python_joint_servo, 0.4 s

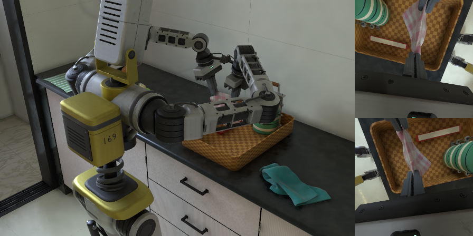R joints 87 27 -75 82 89 -88 -36, 527 -73 235, 10 24 -96, 99 0 10, 3. L joints 109 20 -108 81 110 -66 -34, 526 29 236, 14 -24 -96, -99 -1 -15, 2. Torso joints 479. Base. Camera -643 -962 962, 61 63 -48, 71 -70 -2
right.servo_j([1.517, 0.467, -1.308, 1.424, 1.549, -1.539, -0.636])
right.gripper.move(0.003)
left.servo_j([1.897, 0.355, -1.883, 1.414, 1.922, -1.150, -0.599])
left.gripper.move(0.002)
torso.move(0.479)
base.move(0.000, 0.000, 0.000)

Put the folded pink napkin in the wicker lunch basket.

right.servo_j([1.524, 0.335, -1.315, 1.014, 1.452, -1.410, -0.943])
right.gripper.move(0.000)
left.servo_j([1.793, 0.167, -1.884, 1.024, 1.825, -1.050, -0.782])
left.gripper.move(0.000)
